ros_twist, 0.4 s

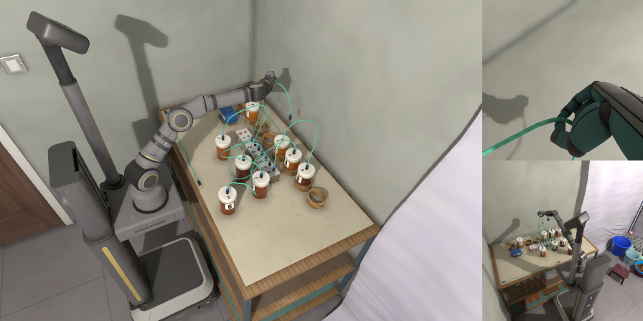R 715 162 428, 54 34 -77, 55 55 63, 0, tips 14 35 91, 16 42 92, 6 38 53. Base. Camera 73 -846 1187, 30 62 -73, 90 -43 0

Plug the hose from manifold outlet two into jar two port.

twist: {linear: {x: -0.056, y: 0.188, z: 0.002}, angular: {x: -0.07, y: -0.07, z: 0.32}}
gripper: {position: 0.001}
thumb: {thumb_x: 0.000, thumb_y: 0.000, thumb_z: 0.000}
index: {index_x: 0.000, index_y: 0.000, index_z: 0.000}
middle: {middle_x: 0.000, middle_y: 0.000, middle_z: 0.000}
cmd_vel: {linear: {x: 0.000, y: 0.000}, angular: {z: 0.000}}
